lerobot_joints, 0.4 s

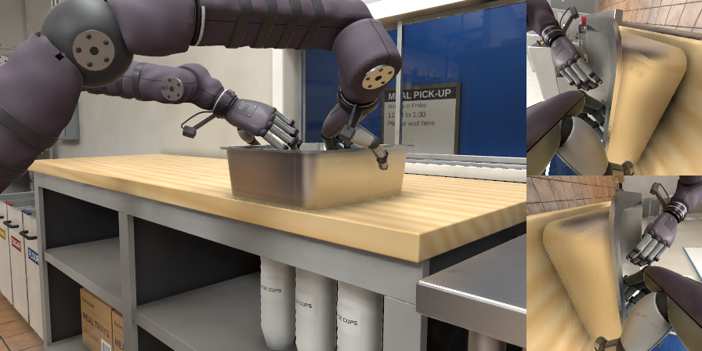R joints 13 28 -1 54 34 67 -133, 737 -377 472, 74 0 -67, 0 100 0, 48, tips 15 10 139, 22 74 140, 4 73 141, -12 74 136, -27 76 121. L joints -18 40 27 79 -45 25 -47, 738 -145 473, 74 0 -67, 0 100 0, 48, tips 15 -10 140, 21 -74 140, 4 -73 141, -13 -74 136, -27 -76 121. Torso joints 342. Camera 54 -863 537, 66 74 -11, 75 -66 -1
{"right_j1.pos": 13.3, "right_j2.pos": 27.9, "right_j3.pos": -0.9, "right_j4.pos": 54.4, "right_j5.pos": 34.3, "right_j6.pos": 67.3, "right_j7.pos": -133.2, "right_grip.pos": 42, "right_thumb_x.pos": 14.9, "right_thumb_y.pos": 10.2, "right_thumb_z.pos": 139.4, "right_index_x.pos": 21.5, "right_index_y.pos": 73.7, "right_index_z.pos": 140.2, "right_middle_x.pos": 4.2, "right_middle_y.pos": 73.1, "right_middle_z.pos": 140.6, "right_ring_x.pos": -12.3, "right_ring_y.pos": 73.8, "right_ring_z.pos": 135.6, "right_little_x.pos": -27.3, "right_little_y.pos": 75.7, "right_little_z.pos": 121.0, "left_j1.pos": -18.1, "left_j2.pos": 39.7, "left_j3.pos": 27.4, "left_j4.pos": 78.6, "left_j5.pos": -44.9, "left_j6.pos": 24.6, "left_j7.pos": -46.8, "left_grip.pos": 42, "left_thumb_x.pos": 15.3, "left_thumb_y.pos": -10.2, "left_thumb_z.pos": 139.7, "left_index_x.pos": 21.0, "left_index_y.pos": -73.5, "left_index_z.pos": 140.4, "left_middle_x.pos": 3.9, "left_middle_y.pos": -73.2, "left_middle_z.pos": 140.5, "left_ring_x.pos": -12.6, "left_ring_y.pos": -73.7, "left_ring_z.pos": 136.0, "left_little_x.pos": -27.4, "left_little_y.pos": -75.9, "left_little_z.pos": 120.8, "t1.pos": 341.9}

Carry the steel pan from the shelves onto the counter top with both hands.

{"right_j1.pos": 13.2, "right_j2.pos": 27.7, "right_j3.pos": -0.9, "right_j4.pos": 54.7, "right_j5.pos": 34.3, "right_j6.pos": 67.1, "right_j7.pos": -133.2, "right_grip.pos": 42, "right_thumb_x.pos": 14.9, "right_thumb_y.pos": 10.1, "right_thumb_z.pos": 139.4, "right_index_x.pos": 21.4, "right_index_y.pos": 73.7, "right_index_z.pos": 140.2, "right_middle_x.pos": 4.2, "right_middle_y.pos": 73.3, "right_middle_z.pos": 140.6, "right_ring_x.pos": -12.1, "right_ring_y.pos": 73.8, "right_ring_z.pos": 135.5, "right_little_x.pos": -27.3, "right_little_y.pos": 76.7, "right_little_z.pos": 121.0, "left_j1.pos": -18.1, "left_j2.pos": 39.6, "left_j3.pos": 27.4, "left_j4.pos": 78.8, "left_j5.pos": -44.8, "left_j6.pos": 24.6, "left_j7.pos": -46.8, "left_grip.pos": 42, "left_thumb_x.pos": 15.4, "left_thumb_y.pos": -10.1, "left_thumb_z.pos": 139.7, "left_index_x.pos": 21.2, "left_index_y.pos": -73.7, "left_index_z.pos": 140.3, "left_middle_x.pos": 4.0, "left_middle_y.pos": -73.0, "left_middle_z.pos": 140.4, "left_ring_x.pos": -12.5, "left_ring_y.pos": -73.1, "left_ring_z.pos": 135.7, "left_little_x.pos": -27.4, "left_little_y.pos": -76.8, "left_little_z.pos": 120.8, "t1.pos": 341.9}
